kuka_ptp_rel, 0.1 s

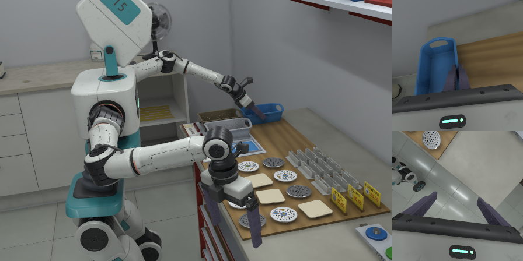R joints 146 89 -130 71 -86 99 -53, 378 -635 996, 14 10 -98, 59 -81 0, 128. L joints 97 47 -123 67 -110 33 44, 714 441 872, 66 15 -74, 11 -99 -10, 8. Torso joints 338. Base. Camera 216 -1581 1665, 8 92 -38, 99 -11 -7

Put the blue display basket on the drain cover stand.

L: PTP_REL {A1 0.40, A2 0.17, A3 0.10, A4 0.26, A5 0.23, A6 0.38, A7 -0.30}
L: GRIP(0.0)
